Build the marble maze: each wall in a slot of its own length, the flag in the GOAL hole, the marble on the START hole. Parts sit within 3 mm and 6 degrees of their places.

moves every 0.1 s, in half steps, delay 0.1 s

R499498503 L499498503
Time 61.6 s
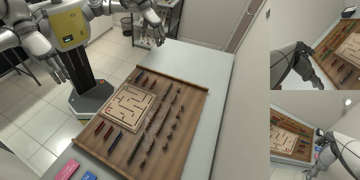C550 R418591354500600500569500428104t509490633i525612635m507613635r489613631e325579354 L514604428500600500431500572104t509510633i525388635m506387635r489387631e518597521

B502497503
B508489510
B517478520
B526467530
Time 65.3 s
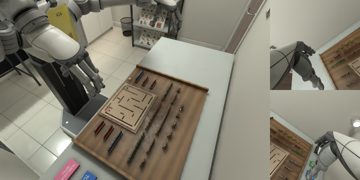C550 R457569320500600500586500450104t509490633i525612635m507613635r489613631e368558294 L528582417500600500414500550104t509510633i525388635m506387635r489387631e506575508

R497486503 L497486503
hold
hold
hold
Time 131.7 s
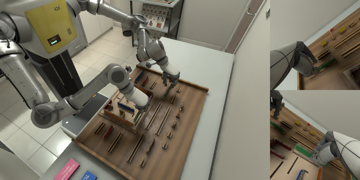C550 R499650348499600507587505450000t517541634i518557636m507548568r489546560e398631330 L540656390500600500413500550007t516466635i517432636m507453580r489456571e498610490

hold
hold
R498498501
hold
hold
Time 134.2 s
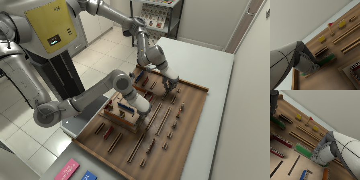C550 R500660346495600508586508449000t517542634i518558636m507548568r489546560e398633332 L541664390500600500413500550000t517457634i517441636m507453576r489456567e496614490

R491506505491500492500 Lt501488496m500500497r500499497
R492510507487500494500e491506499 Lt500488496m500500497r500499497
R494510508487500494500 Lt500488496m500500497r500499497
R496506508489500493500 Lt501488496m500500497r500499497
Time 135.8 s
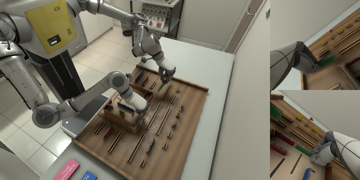C550 R499662348503600498586497449000t517539634i518560637m507548567r489546560e395636332 L532650395500600500413500550000t517457634i519441636m507452567r489454560e499609495

R502460499t499495500i499506499m500499505r500498506 L385496522507500502500
R517432494t500498500i499503500m500497506r500497507 L372498509e490522491
R538416487i500501500m500499507r500498507 L364500497505500503500e490526472
R575428477501498502500t500499500i500501500m500500505r500500505 L357502483505502503500e486532446
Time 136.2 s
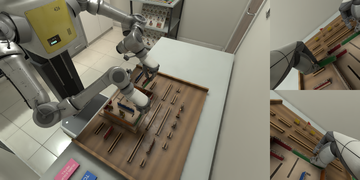C550 R501652347503600498586496449005t516535634i517566636m507546573r489543567e398633332 L509649399500600503413499549000t517457634i519441636m507452567r489454560e496613498

R607452466t500499500m500501504 L353502471508502504500
R628478459501498502500r500500502 L357500464
R630498461503500501500m499500502 L370498459505500503500e481520401
R615528466502500499500m499500502 L393498464e498486412
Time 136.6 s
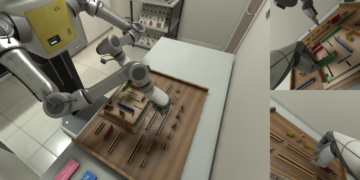C550 R523645340500600499587500450007t516534634i517567636m507547578r489543571e415620334 L481649393499600506413496550000t517457634i519441636m507452567r489454560e492621485

R594550471 L420500470504500501500e509464427
R557558481 L452506482e510466454
R527546491499500496500 L476508491e508478480
R505528496 L489506497e505490496
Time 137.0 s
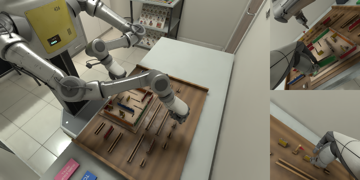C550 R540654335499600500587501450007t516534634i517567636m506546580r489543571e429609346 L467650388499600508413495550000t517457634i519441636m507452567r489454560e493616470

R499510498 Le503498501
hold
R496500501
R496502501 L498500501500498500500
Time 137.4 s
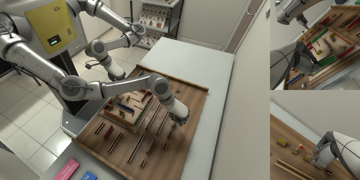C550 R541656335500600500587500450007t516534634i517567636m506546580r489543571e430610347 L467651388499600508413495550000t517457634i519441636m507452567r489454560e493615469

R496514501 L496510501500488494500e502492487
R496526499t500502500i500497500 L496520501500480487500e502484474
R496530499t501505500i500494500 L498526501501484489500e503484478
R496524499i500494500 L500526500e506486492
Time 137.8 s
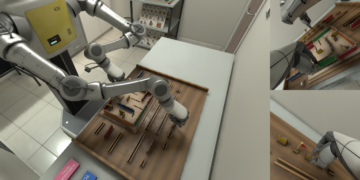C550 R541660334500600500587500450005t516535634i517566636m506546580r489543571e429611348 L467654388503600508409500542000t517457634i519441636m507452567r489454560e493614466

R496514501t501505500i501494500 L501522502503500503500e509486501
R498506501t501504500i501494500 L503516501504500507500e509482503
Rt501504500i501494499 L503512501e511480503
Rt500501500i500496499 L500506500t504488496i501515494e510480499
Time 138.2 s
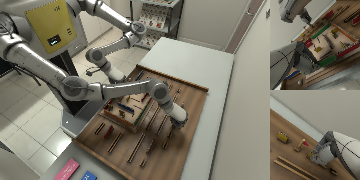C550 R541663334500600500587500450000t517540635i518559637m506547580r489543571e429612349 L467658388501599510409497541000t517457634i519441636m507452567r489454560e494611465

R496498501t501507498i501492497m500500499r500500499 L499504498t504488496e509480497
Rt501512495i502489495m501500496r500500497 L499502498t504488496e508482497
Rt501514495i502487495 L501500497497500499500t504488496i502514495e505486496
Rt501514495i502487495m500500497r500500497 L497500497497500497500t504488496
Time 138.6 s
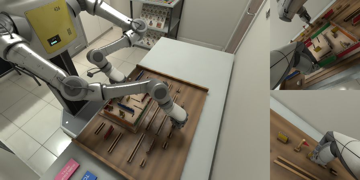C550 R541664334500600500587500450000t517541634i518558636m507547577r489543569e429612349 L468660388501599510409497541000t517457634i518441636m507452567r489454560e496607464

Rt501513496m500500497r500500497 L495502497496500495500t504488496
Rt501513496m500500497r500500497 L494504500494500494500t504488496
Rt501513496m500500497r500500497 L493508504491500492500t504488496
Rt501513496m500500497r500501497 L492510509487500492500t504488496
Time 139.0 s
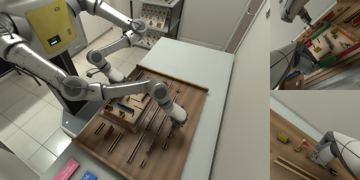C550 R541664334500600500587500450000t517541634i518558636m507547574r489543566e429612349 L467660387505600507409502541000t517457634i518441636m507452567r489454560e496607464

Rt501513496m500500497r500501497 L492510509487500492500t504488496
Rt501513496m500500497r500501497 L494508506489500493500t504488496
Rt501513495m500501497r500501498 L496504506t504488496
Rt501513495r500501498 L497502503497500499500t504488496
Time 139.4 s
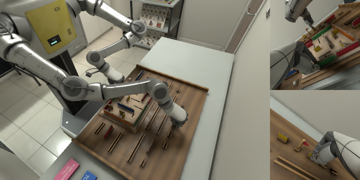C550 R541664334500600500587500450000t517541634i518558636m507547570r489544562e429612349 L467662388510600498409509540000t517457634i518441636m507452567r489454560e495610466

Rt501513495m500501498r500502499 Lt504488496
Rt501512496m500501499 Lt504488496
Rt501512496 Lt504488496
Rt501512496 Lt504488496
Rt501513496 Lt504488496i502515494
R494496502t501513496 Lt504488496
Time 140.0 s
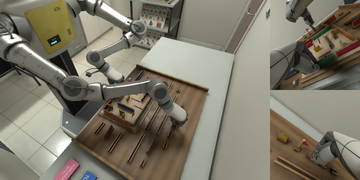C550 R541664334500600500587500450000t517541634i518558636m507549568r489547561e429612349 L466662389510599498409510540000t517457634i518441636m507452567r489454560e495611467

Rt501513496 Lt504488496
R496498501t501513496 Lt504488496
Rt501513496 Lt504488496
Rt501513495 Lt504488496
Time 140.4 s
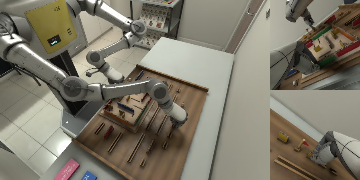C550 R541663335500600500587500450000t517541634i518558636m507549568r489547561e429612349 L466662388510599498409510540000t517457634i518441636m507452567r489454560e495611467

R496486501t501513495 Lt502494498i501507497
R496470501t501513495 L498500501t500499500i500501500
R488448502t501512496 Lt500501500i500499500
R475430506t501512496
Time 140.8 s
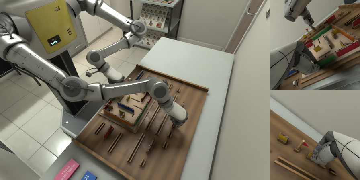C550 R541661335500600500587500450000t517541634i518558636m507549568r489547561e429612348 L466662388510600498409510540000t517458634i518440636m507452567r489454560e495611467

R448436513504498501500t500512496e464510451 Lt500501500i500499500
R411458519507500502500t500513496e440534440 L498498501t500501500i500499500
R382484525509500501500t500513496 L498490501t499505500i499495500m500500501
R367494530511500501500t500513495 L498476501t499505500i499495499m500500502r500502505
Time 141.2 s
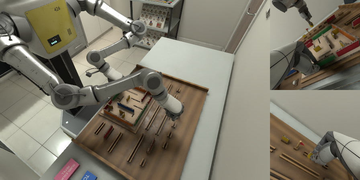C550 R531650337501600502587500450000t517541634i518558636m507549568r489547561e421615338 L467662389510600498409510540000t517459634i518439636m507452567r489454560e495611467

R361500532513500500500t500513495 L501466502i499497500m500501508r500501506
R359502533511500503500t500513495 L503464503t500501500m500501505r500501506e511478501
R371502531511500503500t500513496 L521470512501502502500t500502500i500498500m500501508r500501506e518470521
R397502526509498503500t500513496 L545484527501504504500i500499499m500500506e526464552
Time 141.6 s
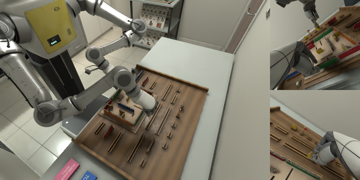C550 R504649344503600509587502450000t517541634i518558636m507549568r489547561e400630330 L467657389510600498409510540004t516464634i517434636m507453574r489455566e496608467

R430504519t500513496 L576494544501506504500r500501503
R461510511503500503500t500513495 L602498559500508506500
R485508507t500513495 L615500567501508508500m500500501r500500501e524442633
R495506504t500513495 L620500569501508508500e514436630
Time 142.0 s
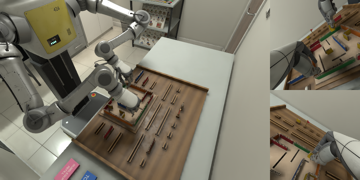C550 R488650347503599513587504451000t517541634i518558636m507549568r489547561e388636328 L481655396506600499410506544006t516466634i517433635m507453579r489457571e502600483

Rt500513496 L610496562502508506500
Rt500513496 L592498554502506506500
Rt500513496 L561502538501504504500
Rt500513495 L532506521499502503500
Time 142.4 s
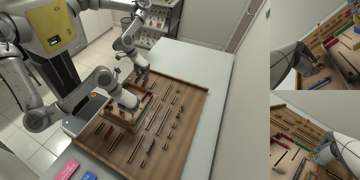C550 R488651348502599513587505451000t517541634i518558636m507549568r489547561e388636328 L503655409501600500413501549006t516466634i517433635m507453580r489456571e504589506

Rt500513495 L511506507
Rt500513495
Rt500513496 L497500499
Rt500513496
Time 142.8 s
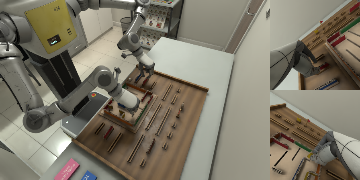C550 R488651348502599513587505451000t517541634i518558636m507549568r489547561e388636328 L508656411500600500413500550006t516466634i517433635m507453580r489456571e503588511

Rt500513496
R497504499t500513495 L498506501
R499516496t500513495 L499520503
R499526496499502498500t500513495 L499530503t501497500i500502500
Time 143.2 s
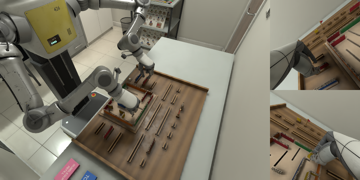C550 R488651348502599513587505451000t517541634i518558636m507549568r489547561e388637328 L508658411500600500413500550006t516466634i517433635m507453580r489456571e503588511

R497528499t500513496e488508502 L498530501t501495500i500503500e498514494
R496526501502500499500t500513496 L498522501i500503500
R498522501504500505500t500513496 L498510501t501496500i500504500
R500516500t500513495 Lt501496500
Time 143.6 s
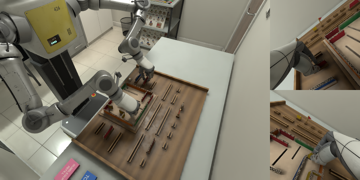C550 R488657347502599514586505450000t517541634i518558636m507549568r489547561e385638329 L508663412500600500413500550000t517461634i517436635m507453580r489456571e502591510

R500510500501500504500t500513495 Li500504500
R499506498t500513495 Lt500496500i500504500
R499502496t500513496 L497498499t500501500i501504500
R499500496497500499500t500513496 Lt500497499i500503499
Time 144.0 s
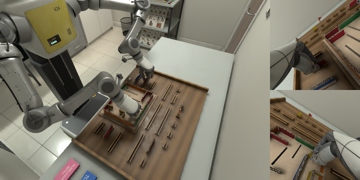C550 R488660347499599515586508450000t517541634i518558636m507549568r489547561e386638329 L508663412500600500413500550000t517459635i517439636m507453580r489456571e502592510

R499502496493500498500t500513496 Lt501491497i501507497m500500498r500500498
R499504503486500496500t500513495 Lt502485495i502510496m500500496r500500497
R495506510479500494500t500513495 Lt501487495r500500497
R494508515477500493500t500513495 Lt501487496i502511496m500500497r500500497
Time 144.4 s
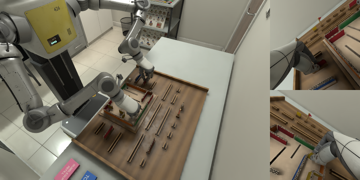C550 R488660347501600508586503450000t517541634i518558636m507549568r489547561e386639329 L508664411500600500413500550000t517457634i518441635m507453577r489456569e502592510

R494510513483500493500t500512496 Lt501488496m500500497r500500497
R494508508490498495500t500513496 Lt501488496m500500497r500500497
Rt500513496 Lt501488496m500500497r500499497
Rt500513496 Lt501488496m500500497r500499497
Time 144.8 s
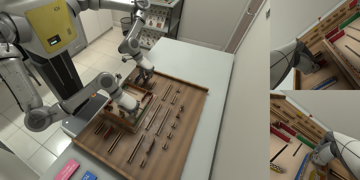C550 R488662348505600497587494450000t517541634i518558636m507549568r489547561e385640331 L508663412500600500413500550000t517457634i518441635m507453573r489456565e502592510

Rt500513496
Rt500513495 Lt501488496m500500497r500499497
Rt500506498i501493498
R497498499t500499500i500499500
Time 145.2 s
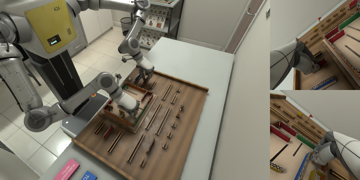C550 R488662348505600497587495450000t517542634i518558636m507549568r489547561e385640331 L508663412500600500413500550000t517457634i518441635m507453570r489455562e502592510

Ri500501500 L498490501502502499500t501488496m500499498r500499499
L497472499
R498498501t500499500i500501500 L495450491500510500500
Ri500501500 L490432484500520500500
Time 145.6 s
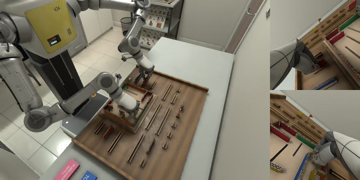C550 R488662348505600497587495450000t517540634i517560636m507549568r489547561e384640331 L508660411500600500414500551000t517457634i518440635m507452568r489454560e503590510

R498490501499500498500t499495499i499505499m500500501 L486434471500534500500
R498476501t499496500i499506499m500501504r500498505 L482456458501550502500e510454486
R499460498m500498507r500499506 L478480446501564504500e511458475
R501452496t500500501i500502500m500499504r500499506 L475492437503574503500
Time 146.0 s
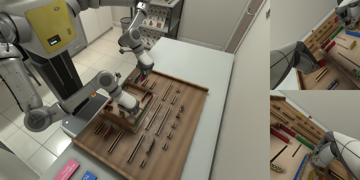C550 R488659348506600497587494450005t516535634i517564635m507549570r489545563e385640330 L505650405499600501431499573000t517457634i518440635m507452568r489454560e504582509

R508460480501500502500t500499500i500502500m500499507r500499505 L471498432501580504500
R521478457m500500506r500498504 L470498430501582504500
R537492427501500504500r500499503 L470498430502582506500
R551496401501500504500e523456469 L469498428502584506500
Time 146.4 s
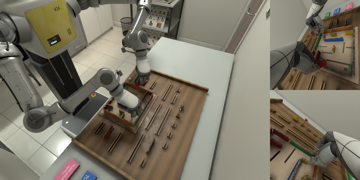C550 R491653342504600497587495450006t516534634i517567635m507547579r489543570e388636328 L499649391498600504481496598000t517457634i518440635m507452568r489454560e507573500

R559498385503500503500r500500501e530448469 L473498431501578504500
R563498380503500501500e536446475 L477496438501568502500
R556498390501500502500 L479496450501556502500
R548502410 L480496465499544503500
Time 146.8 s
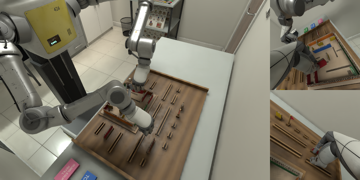C550 R503653319501600500587499451007t516534634i517567635m507547580r489543571e394626322 L495649378499600507532494594000t517457634i518440635m507452568r489454560e507559479

R532508439500502500500 L485502480499530503500
R517516469 L491506492501516502500
R505514490 L496508499
R499508498 L496504501500502500500
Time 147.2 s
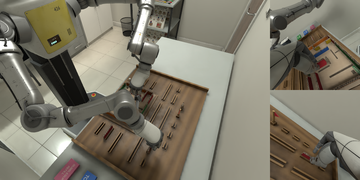C550 R509656308500600500587501450007t516534634i517567635m507547580r489543571e399621321 L492650373498600507549495587000t517457634i518440635m507452568r489454560e506563471

hold
hold
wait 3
R501498502 L499498503
L499498504
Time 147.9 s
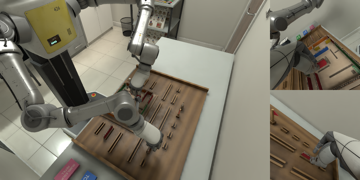C550 R509656308500600500587500450007t516534634i517567635m507547580r489543571e399621321 L492651373498600507550495587000t517457634i518440635m507452568r489454560e506564471

hold
hold
hold
R498512501 L498510501498500501500
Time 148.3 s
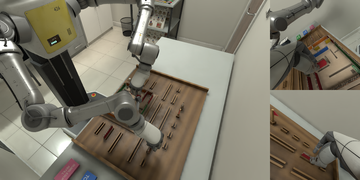C550 R509656308500600500587500450007t516534634i517567635m507547580r489543571e399621322 L492651374498600507550495587000t517457634i518440635m507452568r489454560e506564471

R498526501t500501500 L498522501497498503500
R498532501t501505500i500497500 L496528501497498503500
R499526503 L496526501
R499516503500498500500t501504500i500496500 L496522499501500497500
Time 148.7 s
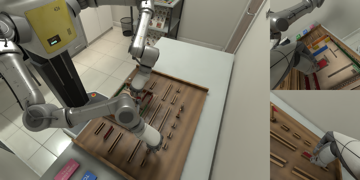C550 R509662308500600500587500450003t516537634i517566635m507547580r489543571e399623323 L492655373496600505549497587000t517457634i518440635m507452568r489454560e506567472

R496506501t500504500i500496500 L496520499505500496500
R498500501i500496500 L498514501505500496500
Rt501504500i501496500 L498508501
R499498503t500499500i501496500 L497504499
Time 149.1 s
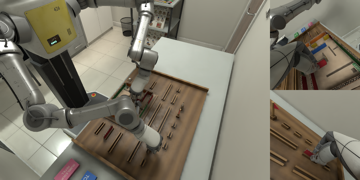C550 R509663308500600500587500451000t517541634i517561635m507547580r489543571e399624323 L492659373498600508549494587000t517457634i518440635m507452568r489454560e506569469

Ri500497500 L499502496
Rt500505498i500496498 L499502498496500501500
Rt501512497i501493497m500500497r500500497 L500502500492500501500e501510502
Rt502516495i502490496 L500506506487500500500
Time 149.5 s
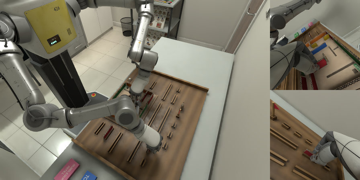C550 R509663308500600500587500451000t517541634i518559635m507547580r489543571e399624323 L492660372498600506549496587000t517457634i518440635m507452568r489454560e506570469

Rt501513496i502489496m500500497r500500497 L502508512484500501500
Rt501512496i502488496m500500497r500500497 L503514514482500504500
Rt501511496m500500497r500500497 L502514512487500504500
Rt501512496m500500497r500500497 L501512508492500503500
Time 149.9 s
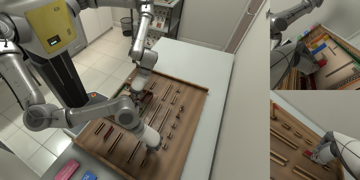C550 R509663308500600500587500451000t517543634i518559635m507548575r489543567e399624323 L492661374496600496549506587000t517457634i518440635m507452568r489454560e507573474

Rt501512496i502488495m500500497r500501497
hold
Rt501512496m500500497r500501497 L499500503
R498494501t501512496m500500497 Lt501491497i501509497
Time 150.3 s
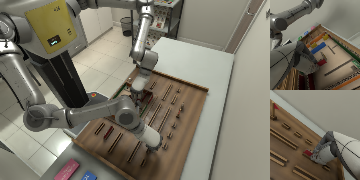C550 R509663308500600500587500451000t517542634i518559635m507548572r489544563e399624323 L492662374495600493549508587000t517457634i518440635m507452568r489454560e507575477

R497480503 Lt500497499i500503499
R494462508t501512496m500501497r500501499 L498498501t500501500i500499500
R487440523
R476428542e496484487 Lt500501500i500499500
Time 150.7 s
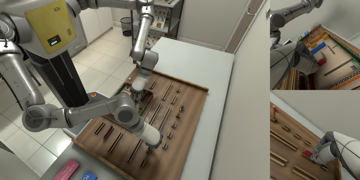C550 R509659309500600500587500451000t517542634i518559635m507548568r489545561e399623322 L492662374495600494549508587000t517458634i517439635m507452568r489454560e507575477

R460444564503500501500e487498492 Lt500501500
R448468585e480518503 L497496503t500503500i500497500
R436490606505500503500e477536512 L496486501t500503500i500497500
R430496618 L498472501t500504500m500500502r500501502
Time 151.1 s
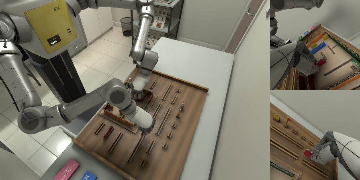C550 R501649323500600501587500451000t517542634i518559635m507549567r489546561e395624321 L492662374495600494549508587000t517460634i518437635m507452568r489454560e507575477

R426500624505500503500 L506464500500496500500r500502505
R426500626506500504500 L515464499500488500500i499499500m500501507r500503507
R426500626 L530476494500476500500t499503500i499498500m500501504r500502507
R428500623504500505500e499536540 L547490490502464499500m500501507r500501506e498470488
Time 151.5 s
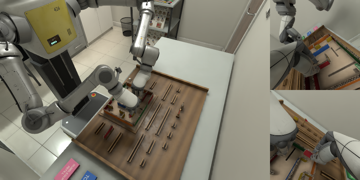C550 R486649347500600504587502450000t517542634i518559635m507549567r489546561e390633326 L494655374496600493544508589003t516463634i517435636m507453573r489456566e507571478

R434500613 L570500487504450501500m500500506e497466480
R442500598503500503500 L585498482504438501500e498482482
R454502577 L599498480502430499500
R467502558503500503500 L605498480502424499500m499500501
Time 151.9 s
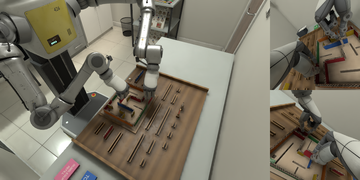C550 R474649369499600505587504450000t517542634i518559635m507549567r489546561e389641334 L510655370497600495509505600006t516466634i517433636m507453579r489457571e507565476

R480506536 L609502480504420499500
R489508516 L611500478504420499500
R495506504 L608500476503422497500e490548451
L604500478503424497500e486536433
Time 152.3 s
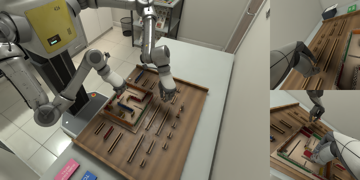C550 R470650375498600506586505450000t517542634i518559635m507549567r489546561e389643338 L532655366498600497455502590006t516466634i517433636m506453580r489457571e506575474

L594496479503430497500
L583496483503438497500
L561500488503454497500
L544502492501466497500
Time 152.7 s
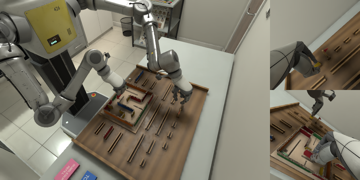C550 R470650375497600506587505450000t517542634i518559635m507549567r489546561e389644338 L551655362499600499420500560006t516466634i517433636m506453580r489457571e503580461

L524504496501480497500
L510506499
L501504502
L499502503
